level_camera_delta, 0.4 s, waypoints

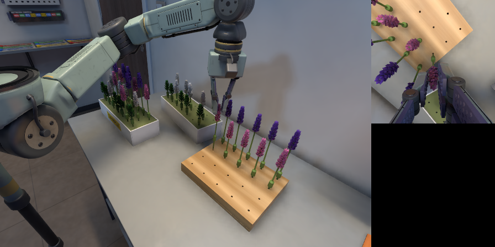R 103 257 469, 0 100 0, -100 0 3, 13. Base. Camera 461, 1 56 83, 100 -2 0

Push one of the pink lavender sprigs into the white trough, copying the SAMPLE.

R505450540500500500497
